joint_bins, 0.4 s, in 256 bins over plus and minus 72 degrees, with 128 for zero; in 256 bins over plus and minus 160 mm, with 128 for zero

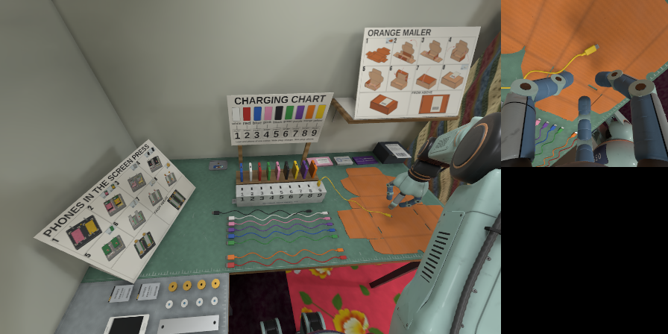R joints 44 36 86 5 52 131, 380 -404 106, -3 -4 -100, -100 -4 3, 33, tips 0 -24 146, 21 12 146, -21 12 146. Torso joints 244. Base. Camera 55 200 695, 70 -8 -71, -12 -99 0

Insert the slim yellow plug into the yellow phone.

128 137 127 129 120 132 59 128 128 128 128 128 128 128 128 128 128 128 128 128
